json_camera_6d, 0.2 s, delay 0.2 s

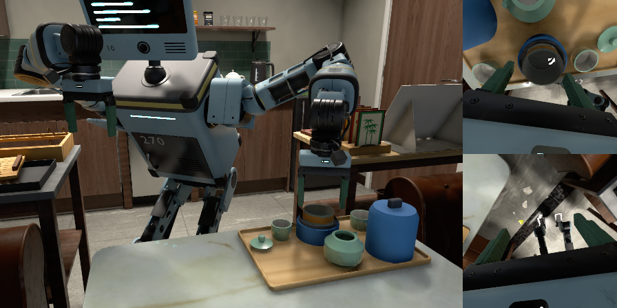R -341 -60 856, 0 96 27, -93 -10 35, 110. L 213 113 829, 0 96 27, -99 -4 14, 84. Base. Camera 429, 0 -96 -27
{"right": {"position": [-0.341, -0.060, 0.856], "rotation": [-0.360, 0.255, -0.897, -0.933, -0.098, 0.346], "gripper": 0.110}, "left": {"position": [0.213, 0.113, 0.829], "rotation": [-0.146, 0.263, -0.954, -0.989, -0.038, 0.141], "gripper": 0.084}, "base": [0.000, 0.000, 0.000]}

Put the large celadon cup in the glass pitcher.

{"right": {"position": [-0.341, -0.060, 0.856], "rotation": [-0.360, 0.255, -0.897, -0.933, -0.098, 0.346], "gripper": 0.110}, "left": {"position": [0.285, 0.111, 0.853], "rotation": [-0.145, 0.263, -0.954, -0.989, -0.038, 0.140], "gripper": 0.036}, "base": [0.000, 0.000, 0.000]}
